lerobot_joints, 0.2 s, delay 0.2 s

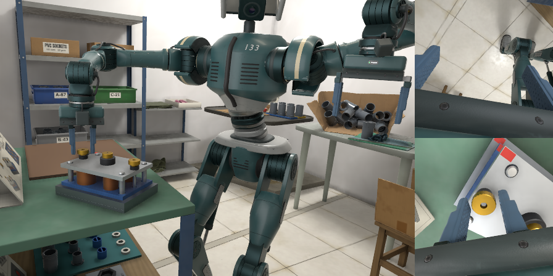R joints 89 43 -98 87 -90 82 -13, 516 -240 115, 0 -1 -100, -83 55 0, 38. L joints 30 114 -21 122 114 -88 21, 293 425 279, 0 0 -100, 0 -100 0, 110. Torso joints 381. Base. Camera 1037 505 361, -82 -53 -22, -55 83 5
{"right_j1.pos": 89.3, "right_j2.pos": 43.3, "right_j3.pos": -98.5, "right_j4.pos": 86.9, "right_j5.pos": -90.5, "right_j6.pos": 81.8, "right_j7.pos": -12.8, "right_grip.pos": 35, "left_j1.pos": 29.6, "left_j2.pos": 114.5, "left_j3.pos": -21.0, "left_j4.pos": 121.9, "left_j5.pos": 113.5, "left_j6.pos": -87.7, "left_j7.pos": 20.8, "left_grip.pos": 100, "t1.pos": 380.7, "forward.pos": 0.0, "left.pos": 0.0, "turn_left.pos": 0.0}

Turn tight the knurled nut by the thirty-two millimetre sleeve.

{"right_j1.pos": 89.9, "right_j2.pos": 43.2, "right_j3.pos": -99.2, "right_j4.pos": 86.9, "right_j5.pos": -89.9, "right_j6.pos": 81.5, "right_j7.pos": -64.1, "right_grip.pos": 35, "left_j1.pos": 29.7, "left_j2.pos": 114.5, "left_j3.pos": -21.0, "left_j4.pos": 121.8, "left_j5.pos": 113.6, "left_j6.pos": -87.8, "left_j7.pos": 20.8, "left_grip.pos": 100, "t1.pos": 380.3, "forward.pos": -0.1, "left.pos": -0.1, "turn_left.pos": 0.0}
